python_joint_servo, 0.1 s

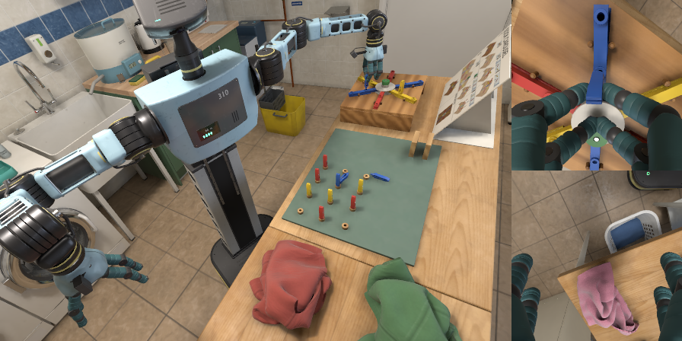R joints -51 85 69 114 -86 108 110, 360 -440 258, 0 0 -100, 0 100 0, 112, tips 19 -66 131, 19 66 131, -19 66 131, -19 -66 131. L joints 90 126 -93 75 -86 87 94, 113 721 155, 5 -3 -100, -81 58 -5, 5, tips 19 10 129, 19 -11 130, -19 -4 130, -19 5 130. Torso joints 724. Base. Camera 802 -257 776, -66 32 -68, 58 79 -19
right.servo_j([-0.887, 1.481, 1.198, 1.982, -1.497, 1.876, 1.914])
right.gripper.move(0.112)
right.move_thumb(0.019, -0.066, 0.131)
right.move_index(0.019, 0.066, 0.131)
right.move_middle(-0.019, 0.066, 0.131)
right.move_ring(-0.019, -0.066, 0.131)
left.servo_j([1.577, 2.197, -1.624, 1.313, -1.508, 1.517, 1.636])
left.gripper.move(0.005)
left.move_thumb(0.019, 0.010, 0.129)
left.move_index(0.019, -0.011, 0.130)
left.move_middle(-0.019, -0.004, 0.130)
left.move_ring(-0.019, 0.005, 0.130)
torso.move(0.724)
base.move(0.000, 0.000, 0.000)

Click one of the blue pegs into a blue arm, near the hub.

left.servo_j([1.584, 2.194, -1.636, 1.294, -1.499, 1.510, 1.614])
left.gripper.move(0.000)
left.move_thumb(0.018, -0.013, 0.116)
left.move_index(0.020, 0.030, 0.097)
left.move_middle(-0.019, 0.034, 0.096)
left.move_ring(-0.019, -0.033, 0.097)
